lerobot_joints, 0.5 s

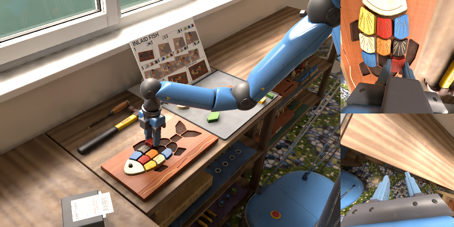R joints 12 -3 140 0 -108 120, 442 -292 200, 47 -10 -88, 64 -65 42, 42. L joints 54 27 74 0 -101 46, 382 634 45, -1 0 -100, 99 17 -1, 33. Torso joints 609. Base. Camera -441 1143 876, 66 -47 -59, -58 -82 1
{"right_j1.pos": 12.1, "right_j2.pos": -2.9, "right_j3.pos": 139.9, "right_j4.pos": 0.3, "right_j5.pos": -108.0, "right_j6.pos": 120.1, "right_grip.pos": 44, "left_j1.pos": 54.1, "left_j2.pos": 27.1, "left_j3.pos": 73.5, "left_j4.pos": -0.2, "left_j5.pos": -100.9, "left_j6.pos": 45.6, "left_grip.pos": 35, "t1.pos": 608.7, "forward.pos": 0.0, "left.pos": 0.0, "turn_left.pos": 0.0}

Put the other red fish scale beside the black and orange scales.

{"right_j1.pos": 12.1, "right_j2.pos": -2.9, "right_j3.pos": 139.9, "right_j4.pos": 0.3, "right_j5.pos": -108.0, "right_j6.pos": 120.1, "right_grip.pos": 44, "left_j1.pos": 54.2, "left_j2.pos": 27.0, "left_j3.pos": 71.6, "left_j4.pos": -0.2, "left_j5.pos": -98.7, "left_j6.pos": 45.6, "left_grip.pos": 29, "t1.pos": 608.6, "forward.pos": 0.0, "left.pos": -0.1, "turn_left.pos": 0.0}
